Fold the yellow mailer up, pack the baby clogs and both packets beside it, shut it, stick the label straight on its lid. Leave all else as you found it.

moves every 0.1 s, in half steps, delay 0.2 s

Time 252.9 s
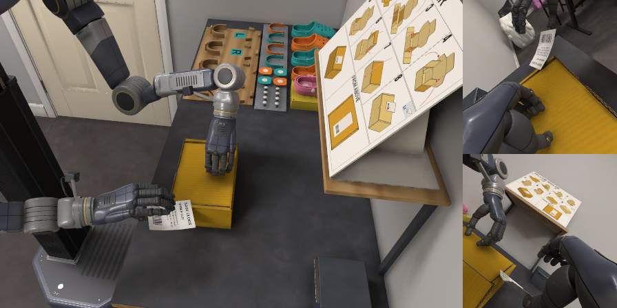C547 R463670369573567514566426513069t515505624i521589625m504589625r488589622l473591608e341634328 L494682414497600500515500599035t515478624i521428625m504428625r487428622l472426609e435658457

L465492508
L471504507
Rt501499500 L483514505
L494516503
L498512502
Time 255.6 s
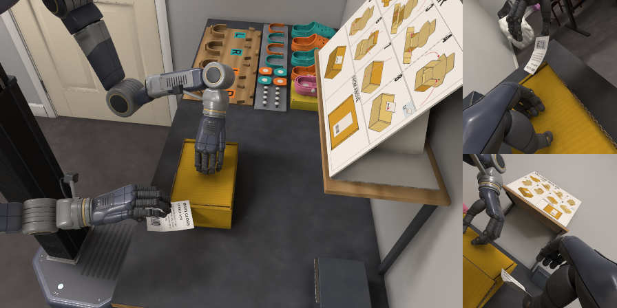C547 R462671369573567514566426513060t515505624i521580625m504580625r488582622l473582609e341633328 L487682415497600500515500599034t515478625i521428625m504429625r487428622l472426609e430661458

R496504501i500495500m500495500r500494500 Lm500494502
R496504501i500495500m500495500r500494499l500496500
R496504501i500495500m500495500r500494499l500495500
R496504501i500495500m500495500r499495500
R496504501i500495500m500495500r499496500l500495500 Lm499494503
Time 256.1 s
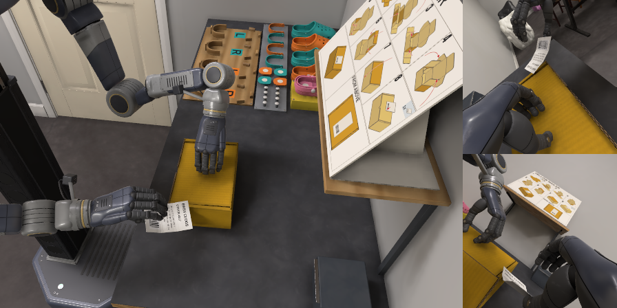C547 R461672369573567514565425513052t515505624i521572625m504572625r488573622l473575609e341632327 L487682415497600500515501599035t515478624i521428625m504429625r487428622l472426609e430661458

R494506501i500495500m500495500r500496500l500495500 Lt500500501
R494506501i500495500m500495500r500495500l500495500 Lm499493503
R496504501i500495500m500495500r500495500l500495500e498498500
R498504500i500495500m500495500r500495500l500495500e498498498
R496504501i500495500m500495500r500495500l500495500e500498498
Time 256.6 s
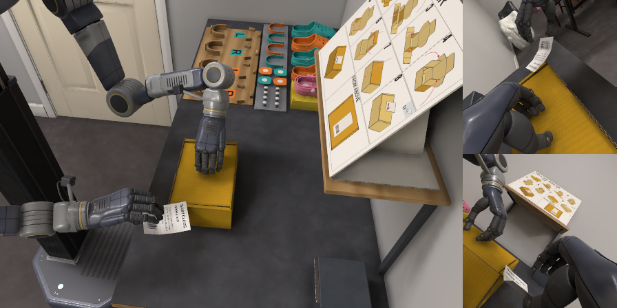C547 R460674369573567514565425513044t515505624i521564625m504564625r487566621l473567609e341631326 L487682415497600500515501599034t515478624i521428625m504429625r487428622l472426609e430661458

R496504501i500495500m500495500r500495500l500495500e500496498
R496504501i500495500m500494500r500495500l500495500e500496498
R496504501i500495500m500494500r500495500l500495500e500498498 Lt500501500m499493503
R496504501i500494500m500494500r500495500l500495500e500498498 Lm499492503
R496504501t500510500i500499499m500500499r500493500l500494500e500496498
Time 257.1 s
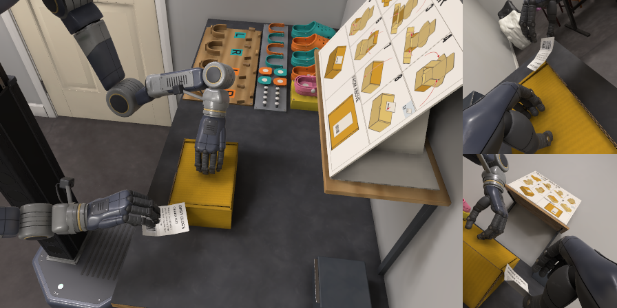C547 R459675368573567514565425513036t515505624i521556626m504556626r487558622l473559609e341630326 L487682415497600500515501599034t515478625i521428625m504429625r487428622l472426609e430661458

R496504501t500514500i500498498m500500499e500496498
R496504501t501517499i500497498m500500499e500498498
Rm500499499e500498498
Rt501512498i499492499m500493499r500497500l500497500
hold
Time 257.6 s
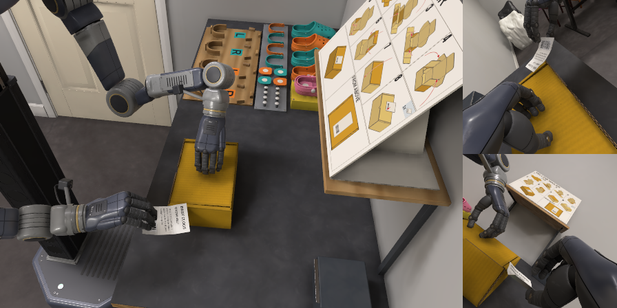C547 R458676368573567514565425513019t515518624i521551624m504552625r487550622l473552609e341630325 L487682415497600500515501599034t515478624i521428625m504429625r487428622l472426609e430661458

Rt500507499i499493498m500493499
Rt500506500i500495498 Lm500491503
Rt500506500m500498500
Rt500506499 Lt500502500
Rt500506499
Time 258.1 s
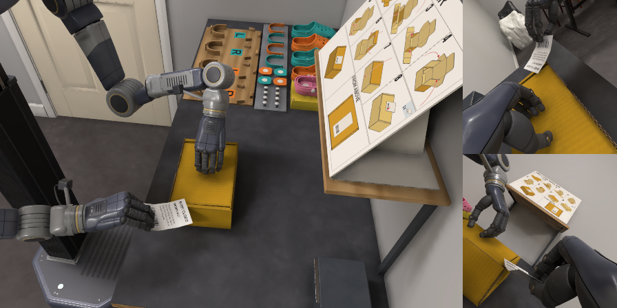C547 R458676368573567514565426513000t516530623i520543623m504544624r487547622l473549609e341630325 L487682415497600500515501599034t515478624i521428625m504429625r487428622l472426609e430661458

Rm501498499 Lm499491503
R500494502i499496498 L500506502
R502488502 L501498504502498500500
R506478501e494498503 L511490508499494496500t500499500m499491503
R508466501500498498500e493498505 L521480517495492495500t500499500
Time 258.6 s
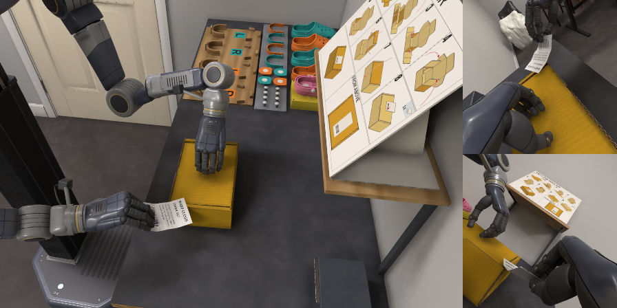C547 R458676368573567514565426513000t516532623i521544623m505545624r487547622l473549609e341630325 L487682416497600500515501599036t515479624i521428625m504428625r487428622l472426609e430661458

R511456506501500494500e495504507 L534468533491490493500m500501499
R516448512502502488500e498516512 L542462548489490496500m501507498
R526450520501504484500e499542531 L543466556488490502500m501507497
R531460531501508484500 L539472555489494506500m500505498
R535474543499514484500 L527478542493498507500m500502499
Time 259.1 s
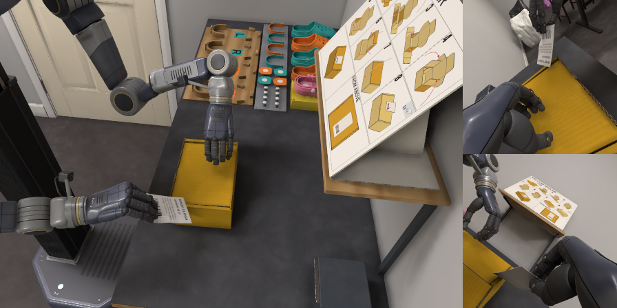C547 R461666369576563515562423512000t516532623i520544623m505545624r487547622l473549609e339631327 L495676422501600494508506600038t515479624i521428625m504423627r487428622l472426609e433660459

R537486553498518486500 L515480530497502507500
R540494562498520488500i500497499 L505488515501504504500
R543496566496520490500
R545498568495520495500e542564625
R547496567496520499500t501505498i499496498e552550599
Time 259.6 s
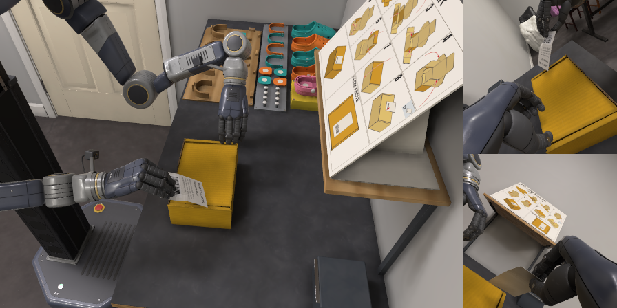C547 R472659380585552503552415504000t516532623i520544623m505544624r487547622l473549609e340654353 L501670431496599489506512599036t515479624i521428625m504428625r487428622l472426609e441656461

R547494565494520501500e566542560
R543498566494520503500
R536500559495518505500 L498500500
R528498548495514505500
R518498534497510505500
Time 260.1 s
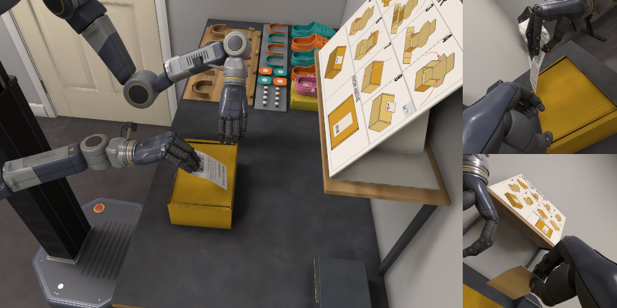C547 R485658397585550484550414498000t516532623i520544623m505544624r487547622l473549609e357668375 L501670431496599489506511599036t515479624i521428625m504428625r487428622l472426609e441656461

R509500521498508502500
R502500512i500497499
R499498504
hold
hold
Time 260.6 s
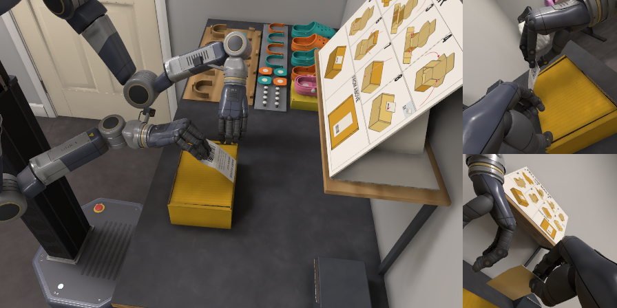C547 R490658405582552475553415495000t516532623i520544623m505544624r487547622l473549609e371672375 L501671431496599489506511599036t515479624i521428625m504428625r487428622l472426609e441656461

hold
hold
R498500498 L498498502
hold
R498498498
hold
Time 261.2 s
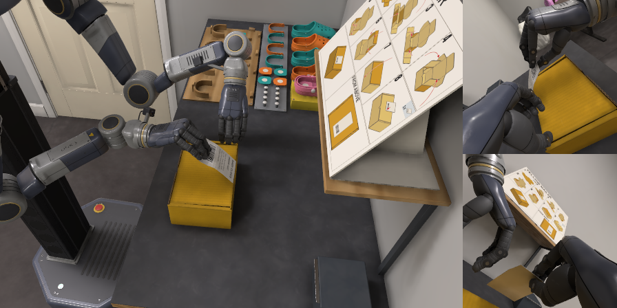C547 R490658405582552475553415495000t516532623i520544623m505544624r487547622l473549609e370672375 L501671431496599489506511599036t515479624i521428625m504428625r487428622l472426609e441656461

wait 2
R496502499 L497500496
R492506499 L496500490
R488514498500498500500 L495502485502500500500
R483518497 L495502479
R481520497500498500500 L492502475504500499500
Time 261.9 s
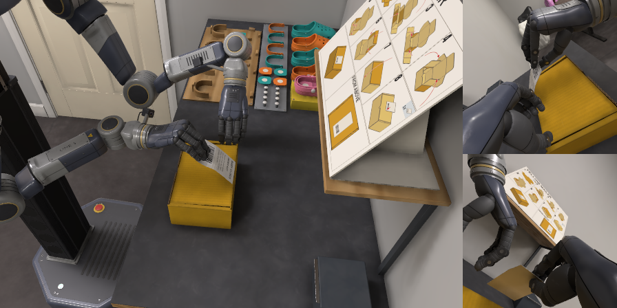C547 R489659405582552475553415495000t516532623i520544623m505544624r487547622l473549609e369671375 L501671430496599489506511599036t515479624i521428625m504428625r487428622l472426609e441656461

R482518499 L494502473
R482520501500498500500m500498499 L494504473504498499500
R480520503 L494504473
R480522501 L494502473502500500500
R480524501 L494502473504500499500
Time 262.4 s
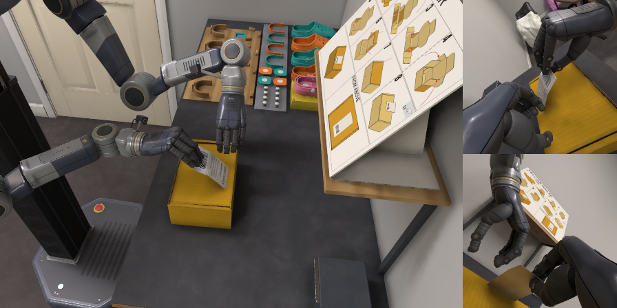C547 R485665405582552477553415496000t516532623i520544623m505544624r487547622l473549609e363670374 L500672423496600493506508600036t515479624i521428625m504428625r487428622l472426609e440656459

R480526501 L494502473
R482526503 L494504473502500500500
R484526503 L493506469504500499500
R488524502 L492510463506500499500e495494481
R490520502 L491516457506500499500
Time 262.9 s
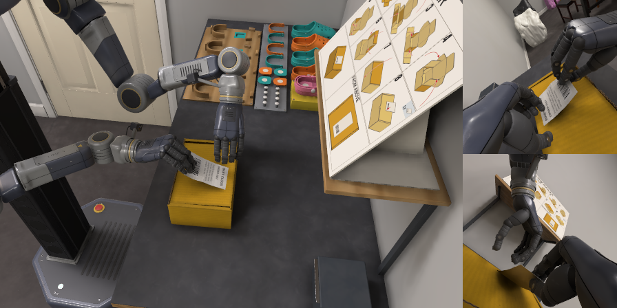C547 R480672405582552477553415496000t516532623i520544623m505544624r487547622l473549609e359669373 L499673415496600495506505600036t515479624i521428625m504428625r487428622l472426609e439656456

R492516499 L491518457504500499500
R494512501 L492514465504500499500
R496508501t501506499 L494508477
L496502490
hold
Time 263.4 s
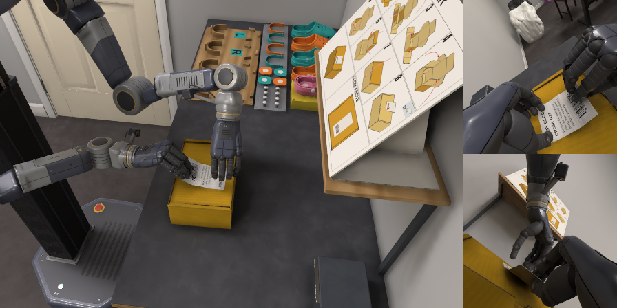C547 R478677405582552477553415496000t516532623i520544623m505544624r487547622l473549609e357668372 L497677405496600500506500600036t515479624i521428625m504428625r487428622l472426609e437654452

hold
hold
L496504501
L492508499
L490514500
L490518500
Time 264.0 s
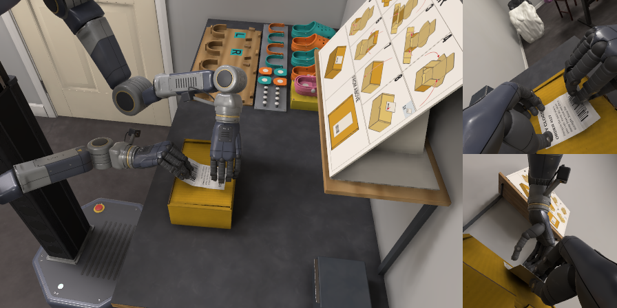C547 R478677405582552477553415496000t517532623i520544623m505544624r487547622l473549609e357668372 L497678404497600500505500600036t515479624i521428625m504428625r487428622l472426609e437655452

L494522499
Rt501504499i500498499m500499499 L498520500
Rt500501500i500499500 L498516502
Rt500499500i500501500m500501500r500501500l500501500 L498518502t500499500
R500498502t500498500i500503501m500503501r500503500l500503500 Lt500494499i500502500m500501500
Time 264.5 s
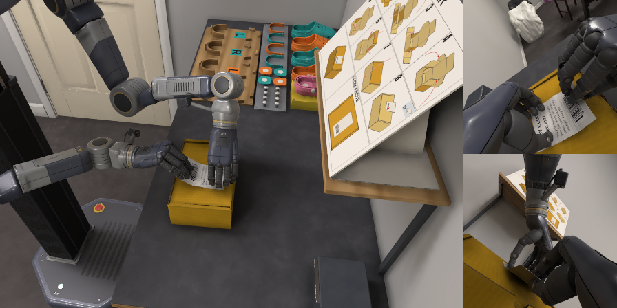C547 R478677405582552477553415496000t517532623i520544623m505544624r487547622l473549609e357668372 L495682404497600500506500600036t515479624i521428625m504428625r487428622l472426609e435656453

Rt500497500i500504501m500504501r500504500l500504500 Lt500490498i500504499m500502500
Rt500496500i500505501m500505500r500505500l500505500 Lt500489498
Rt500491500i500516501m500513500r500514500l500514500 Li500502500
R498498500t499491500i500515501l500513500 Lt500495500
Rt499492501i501512501m500513501r500510500l499509500 Lt500499500
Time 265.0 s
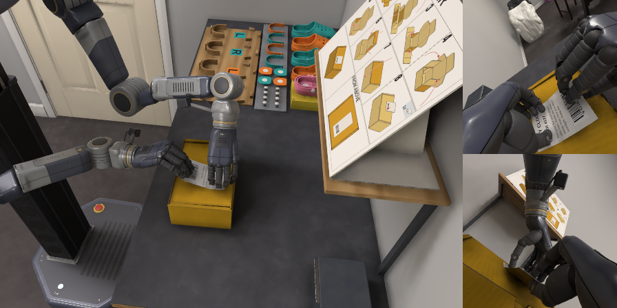C547 R478677405582552477553415496005t516528623i520548624m505548624r487551622l473553609e358668372 L495682404498600500506500600029t515474623i521432624m504429624r487428622l472426609e435656453

R498498500t498494501l500504500 Lt500501500i500499500m500500501
Rr500502500 Lt500503501
Rt498498500i500501500m499502500l500501500 Lt500504501i500498500
R494498501t498500500 Li500498501m500499502
R490498502t498501500 Lt499505502i500498501
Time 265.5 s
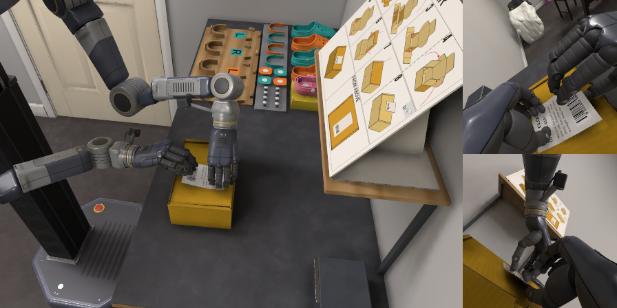C547 R478677405582552477553415496031t516518625i521563626m505564625r487564622l473567609e358668372 L495682403497600499506501600026t516471623i521432624m504430624r487428622l472426609e435656453

R488498502t498502500 Lt499505501
R488500502t500506500
R488500502t501508500
R488498502t501508500
R490498502t500506500 Lt499505501
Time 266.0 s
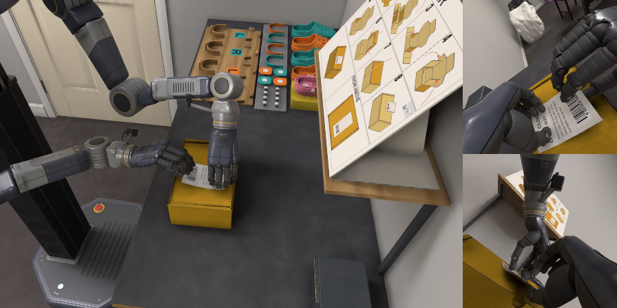C547 R476676405582552477553415496029t514520625i521564626m504565625r487565622l473567609e356668372 L495682403498600499506501600027t516472623i521431625m504430624r487428622l472426609e435656453

R490500502t500504500 Li500498500
R490500504
R490500504
hold
hold
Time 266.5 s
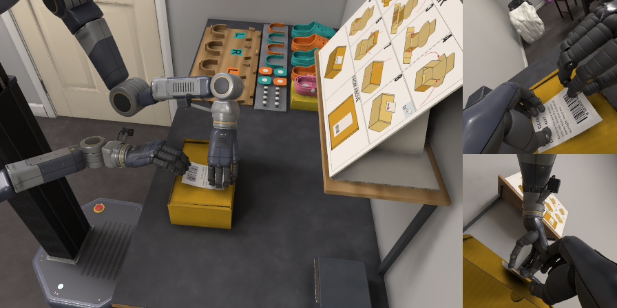C547 R473676405582552477553415496020t515529625i521564626m504565625r487565622l473567609e354667371 L495682403498600499506501600027t516473623i521430625m504430624r487428622l472426609e435656453

R500498500
hold
R498500500
R492496499
R483490497
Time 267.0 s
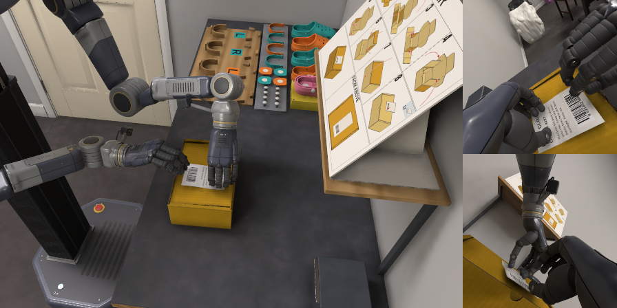C547 R472676405582552477553415496020t515529625i521564626m504565625r487565622l473567609e354667371 L495682403498600499506501600028t516473623i521429625m504430624r487428622l472426609e435656453

R474482490
R468474479
R467470461e448470490
R472470442500498502500t500496500i500504500m500504500r500504500l500504500 L497512507
R482476428500488512500t500488500i500513500m500512500r500510500l500512500 L497504507
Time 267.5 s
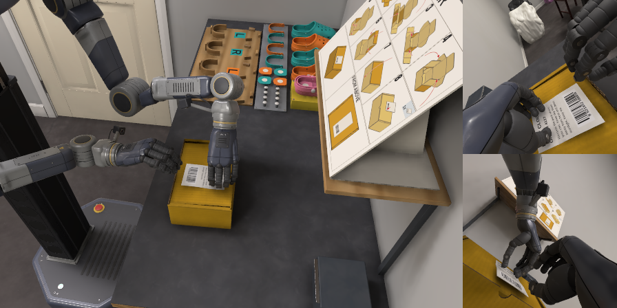C547 R467672403582552477553415496020t515529625i521564626m504565625r487565622l473567609e348664369 L495682403498600499506501600028t516473623i521429625m504430624r487428622l472426609e435656453

R493480420499478520500t500486500i500515500m500514500r500511500l500513500 L495492505
R498482413501474520500r500511500l500510500 L485484505
R497488415504474515500i500504500 L476480504t500502500m500499500
R494494436505480505500t500498500 L476488504
R495496468504490499500
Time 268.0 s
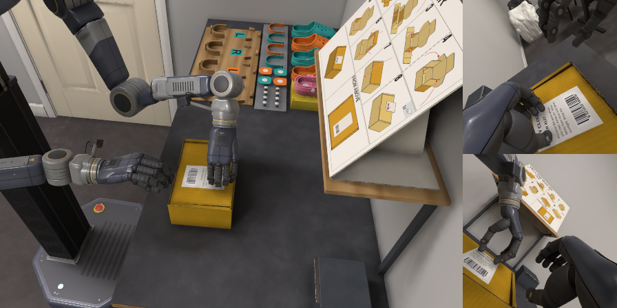C547 R464667383577562488563423504047t515516625i521578626m504578625r487576622l473580610e332652366 L494680404497600500505500600033t515477624i521429625m504429625r487428622l472426609e434657453

hold
R500500500
hold
hold
hold
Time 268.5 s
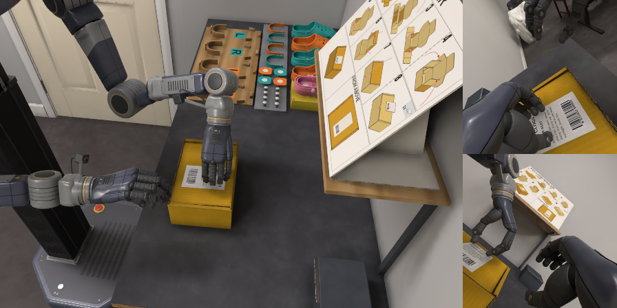C547 R463666374576565498565424508050t515514625i521579626m504579625r487580622l472582610e332647355 L491679404497600500505500600035t515478624i521429625m504428625r487428622l472426609e433658453

R496500476504496497500e511472431 L490502502
R496498452507490495500e526436370 L482504501
R498496436509484491500e544406347 L484510501
R498494425510484488500e555390362 L492518499
R498490439508486489500e543416412 L496520503
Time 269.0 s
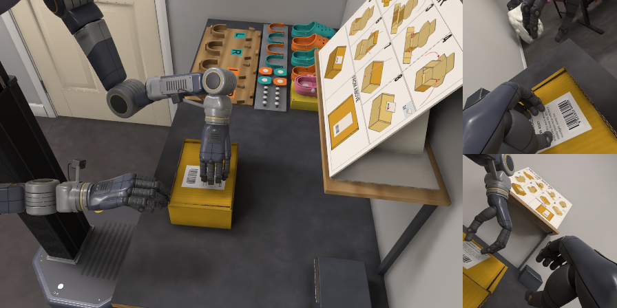C547 R462666370577563502563423508050t515514625i521579626m504579625r487580622l472582610e334641341 L490679404497600500505500600035t515478624i521429625m504428625r487428622l472426609e431659454

R499492466505490493500e515464469 L499514504
R496498488e498494498
Re496502503 L499504506
L497496505
R500500502 L492484503m499500501
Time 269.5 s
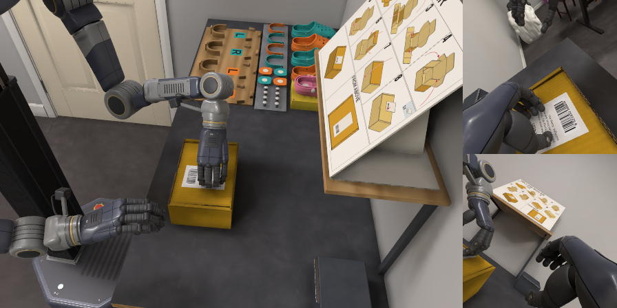C547 R462665357581557514556418510050t515514625i521579626m504579625r487580622l472582610e342623321 L489682404497600500506501600035t515478624i521429625m504428624r487428622l472426609e430660455

L482480503
L470486505m500501500
L468500505
L480512503
L492520503
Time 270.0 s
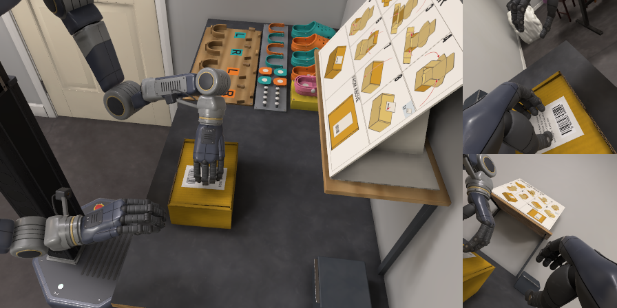C547 R463665357581557514557418510050t515514625i521579626m504579625r487580622l472582610e342624321 L486679404497600500505500600035t515478624i521429625m504428626r487428622l472426609e428661455

L498520502
L498514502
Lm500499501
L499502504m500498501
L497492505
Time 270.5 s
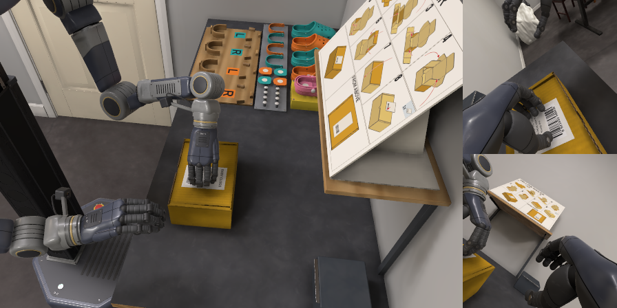C547 R462665357581557514557418510050t515514625i521579626m504579625r487580622l472582610e342624321 L483682404497600500506501600034t515479624i521429625m504429624r487428622l472426609e426663456

L489484506
L476480504
L470490505
L474502504
L482514503
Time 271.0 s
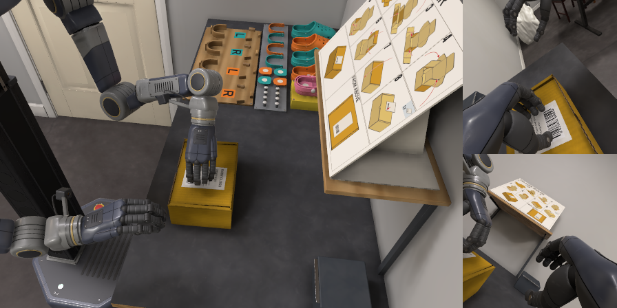C547 R463665357581557514557418510050t515514625i521579626m504579625r487580622l472582610e342624321 L481680405497600500505500600035t515479624i521429625m504428625r487428622l472426609e425663457

L492520501
L496518503
L498512502
Lm500500501
Lm500499501
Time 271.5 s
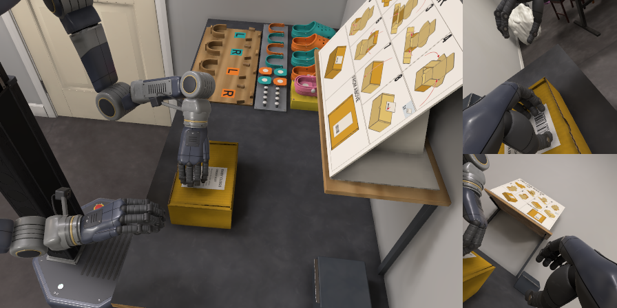C547 R462665357581557514557418510050t515514625i521579626m504579625r487580622l472582610e342624321 L477682405497600500506500600035t515479624i521429625m504429624r487428622l472426609e421665459

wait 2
Lt501499501m499499502
hold
R501496504 Lm499498502
hold
Lt501499500
hold
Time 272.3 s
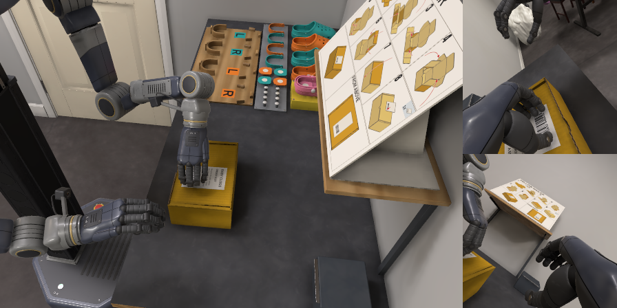C547 R462665357581557514557418510050t515514625i521579626m504579625r487580622l472582610e342624321 L477682405497600500506501600035t514479625i521429625m504429625r487428622l472426609e421665459

hold
L501504504t502499500m500497502
L501492508t502502499i500496500m500493501r500496500l500497500
L501476518500496498500t501512499i500488500m500486501r500488500l500488500
L499462533495494495500t499517500i500483500m500480499r500486500l501486500
L498464565490490489500t499514500m500488499r500487500
L501472595485484484500m500495499
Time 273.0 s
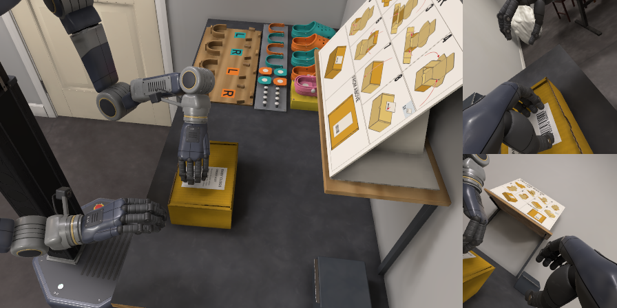C547 R463665357581558514557418510050t515514625i521579626m504579625r487580622l472582610e342624321 L477679407498600499504501600050t516485624i521421625m504419626r487420622l472417610e422665459

L502482615481480483500l499497499
L501486623481478481500m500501500
L502486625481478481500
L502486625480480479500
L501488619483480480500
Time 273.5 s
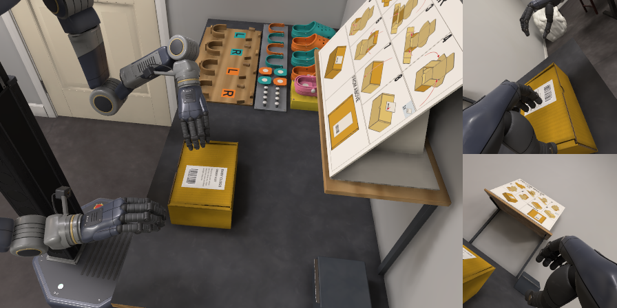C547 R463664357581557514557418510050t515514625i521579626m504579625r487580622l472582610e342624321 L478673434515598485489517598070t515495624i521411625m504410625r487410622l472409608e412671471

L501490609485480482500
L501494583488484486500
L501496555492490491500
L500498526495496497500
hold
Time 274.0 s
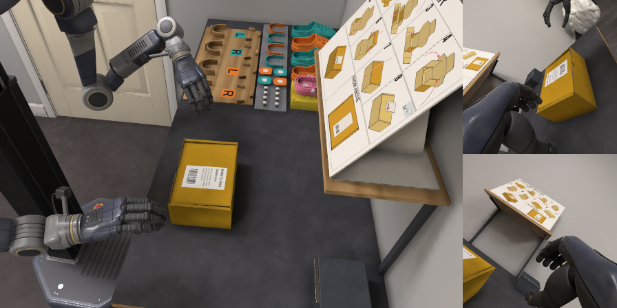C547 R463664357581557514557418510050t515514625i521579626m504579625r487580622l472582610e342624321 L480670461535590475477534591070t515496624i521411625m504411625r487410622l472408608e400673479

hold
hold
hold
hold
hold
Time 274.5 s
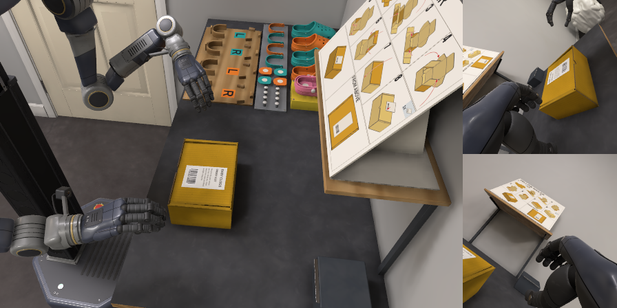C547 R463665357581557514557418510050t515514625i521579626m504579625r487580622l472582610e342624321 L480669463535590474476536590070t515496624i521411625m504411625r487410622l472408608e400673479

hold
hold
hold
hold
hold
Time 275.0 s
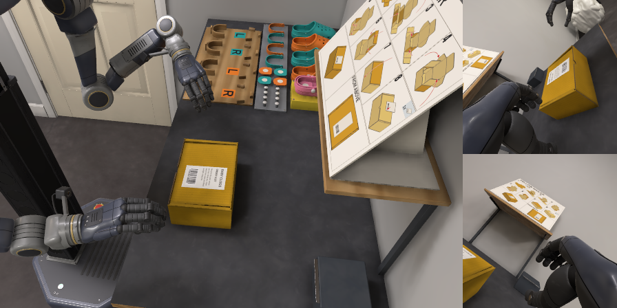C547 R463665357581557514557418510050t515514625i521579626m504579625r487580622l472582610e342624321 L480669463535590474476535590070t515496624i521411625m504411625r487410622l472408608e400673479

done
